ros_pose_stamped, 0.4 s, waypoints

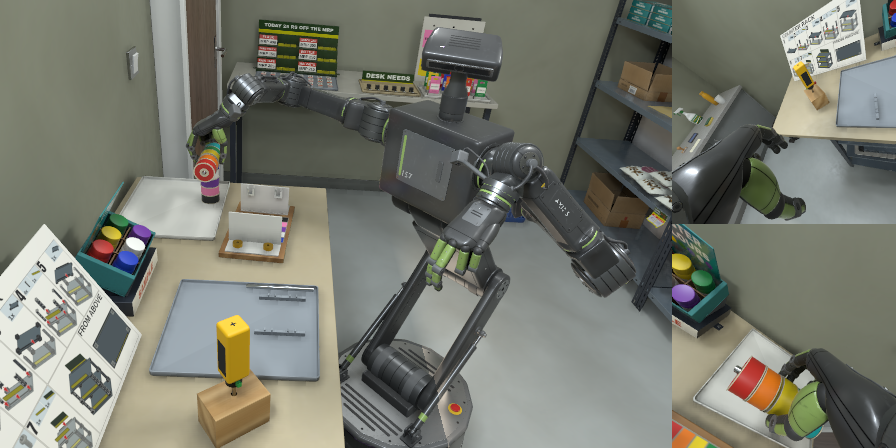R 446 -461 1044, 0 0 -100, 73 -68 0, 48, tips 15 12 125, 24 76 125, 7 76 125, -10 42 56, -22 42 51. L 449 331 1123, 1 -1 -100, -100 0 -1, 74, tips 15 -2 124, 24 -91 125, 7 -91 125, -10 -40 66, -21 -39 59. Base. Camera 1167 717 1652, -63 -59 -50, -72 69 9
right_pose: {position: {x: 0.4462, y: -0.4607, z: 1.0444}, orientation: {x: -0.918, y: -0.397, z: -0.002, w: 0.001}}
right_gripper: {position: 0.0484}
right_thumb: {thumb_x: 0.0150, thumb_y: 0.0124, thumb_z: 0.1245}
right_index: {index_x: 0.0239, index_y: 0.0757, index_z: 0.1255}
right_middle: {middle_x: 0.0066, middle_y: 0.0759, middle_z: 0.1254}
right_ring: {ring_x: -0.0101, ring_y: 0.0420, ring_z: 0.0562}
right_little: {little_x: -0.0220, little_y: 0.0417, little_z: 0.0512}
left_pose: {position: {x: 0.4491, y: 0.3313, z: 1.1229}, orientation: {x: -0.707, y: 0.707, z: -0.006, w: 0.002}}
left_gripper: {position: 0.0735}
left_thumb: {thumb_x: 0.0151, thumb_y: -0.0025, thumb_z: 0.1243}
left_index: {index_x: 0.0241, index_y: -0.0907, index_z: 0.1254}
left_middle: {middle_x: 0.0065, middle_y: -0.0913, middle_z: 0.1254}
left_ring: {ring_x: -0.0100, ring_y: -0.0402, ring_z: 0.0660}
left_little: {little_x: -0.0211, little_y: -0.0389, little_z: 0.0593}
base: {forward: 0.0000, left: 0.0000, turn_left: 0.000}

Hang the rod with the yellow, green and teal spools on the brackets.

right_pose: {position: {x: 0.4052, y: -0.3663, z: 1.0364}, orientation: {x: -0.923, y: -0.386, z: 0.003, w: 0.002}}
right_gripper: {position: 0.0339}
right_thumb: {thumb_x: 0.0169, thumb_y: 0.0382, thumb_z: 0.1195}
right_index: {index_x: 0.0227, index_y: 0.0628, index_z: 0.1233}
right_middle: {middle_x: 0.0060, middle_y: 0.0626, middle_z: 0.1213}
right_ring: {ring_x: -0.0102, ring_y: 0.0421, ring_z: 0.0561}
right_little: {little_x: -0.0216, little_y: 0.0417, little_z: 0.0511}
left_pose: {position: {x: 0.4490, y: 0.3317, z: 1.1229}, orientation: {x: -0.707, y: 0.707, z: -0.007, w: 0.002}}
left_gripper: {position: 0.0737}
left_thumb: {thumb_x: 0.0153, thumb_y: -0.0025, thumb_z: 0.1244}
left_index: {index_x: 0.0241, index_y: -0.0908, index_z: 0.1254}
left_middle: {middle_x: 0.0065, middle_y: -0.0921, middle_z: 0.1253}
left_ring: {ring_x: -0.0104, ring_y: -0.0403, ring_z: 0.0657}
left_little: {little_x: -0.0215, little_y: -0.0390, little_z: 0.0599}
base: {forward: -0.0001, left: -0.0001, turn_left: 0.000}
